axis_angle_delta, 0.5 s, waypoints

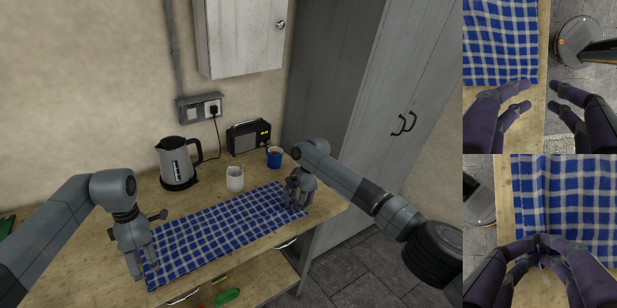R 709 194 24, -15 15 -98, 71 71 0, 0, tips 22 -5 176, 22 7 177, -22 8 176, -22 -10 176. L 261 573 134, -9 -9 -99, -70 -70 13, 31, tips 22 25 176, 22 -25 176, -22 -25 176, -22 25 176. Camera 3 223 748, 78 26 -57, 31 -95 -2

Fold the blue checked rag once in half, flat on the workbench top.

right position: 0.0 0.0 0.0; rotation: 0.67 0.74 -0.02 0.3; thumb: 0.0 3.4 -2.2; index: 0.0 -5.0 -3.7; middle: 0.0 -4.7 -3.4; ring: 0.0 4.7 -3.3
left position: 0.1 0.0 0.0; gripper: 3.2; thumb: 0.0 0.0 0.0; index: 0.0 0.0 0.0; middle: 0.0 0.0 0.0; ring: 0.0 0.0 0.0
